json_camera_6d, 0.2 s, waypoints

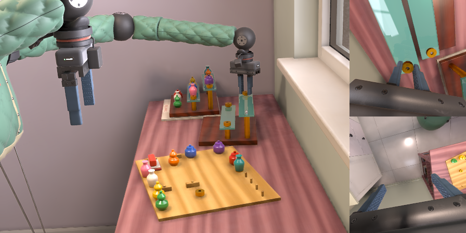R -174 -16 990, 7 95 31, 4 -32 95, 110. L 279 -100 2067, 7 95 31, -79 -13 59, 26. Base. Camera 1463, -7 -95 -31
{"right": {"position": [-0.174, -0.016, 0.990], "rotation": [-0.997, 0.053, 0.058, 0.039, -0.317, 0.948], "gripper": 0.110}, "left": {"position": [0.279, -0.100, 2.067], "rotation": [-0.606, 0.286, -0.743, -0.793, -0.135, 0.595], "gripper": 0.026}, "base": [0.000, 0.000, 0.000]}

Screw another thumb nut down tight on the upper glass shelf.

{"right": {"position": [-0.174, -0.015, 0.990], "rotation": [-0.997, 0.053, 0.059, 0.039, -0.318, 0.947], "gripper": 0.110}, "left": {"position": [0.280, -0.100, 2.067], "rotation": [-0.899, 0.200, -0.390, -0.431, -0.251, 0.866], "gripper": 0.008}, "base": [0.000, 0.000, 0.000]}
